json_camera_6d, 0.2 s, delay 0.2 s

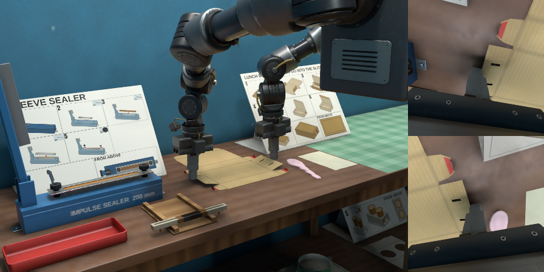R 228 64 1505, 8 95 29, 86 -21 47, 0. L -33 115 1359, -1 97 24, 86 -11 49, 0. Base. Camera 498, -4 -96 -27
{"right": {"position": [0.228, 0.064, 1.505], "rotation": [-0.505, -0.214, 0.836, 0.860, -0.210, 0.466], "gripper": 0.000}, "left": {"position": [-0.033, 0.115, 1.359], "rotation": [-0.505, -0.216, 0.836, 0.863, -0.110, 0.493], "gripper": 0.000}, "base": [0.000, 0.000, 0.000]}

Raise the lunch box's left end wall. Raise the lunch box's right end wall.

{"right": {"position": [0.225, 0.065, 1.504], "rotation": [-0.505, -0.217, 0.835, 0.863, -0.156, 0.481], "gripper": 0.000}, "left": {"position": [-0.030, 0.115, 1.362], "rotation": [-0.506, -0.219, 0.834, 0.862, -0.172, 0.478], "gripper": 0.001}, "base": [0.000, 0.000, 0.000]}
